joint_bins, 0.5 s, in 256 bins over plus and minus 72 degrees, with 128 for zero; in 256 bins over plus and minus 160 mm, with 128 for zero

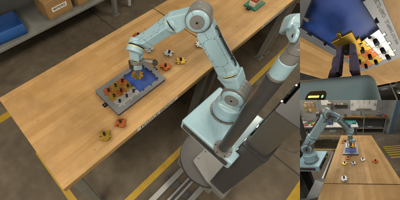R joints -13 34 19 103 -28 53 -34, 510 224 88, 0 0 -100, -86 52 0, 13. Torso joints 502. Base. Camera -117 735 1060, 39 -38 -84, -68 -73 1

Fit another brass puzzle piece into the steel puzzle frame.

124 128 133 140 124 116 122 0 128 128 128 128
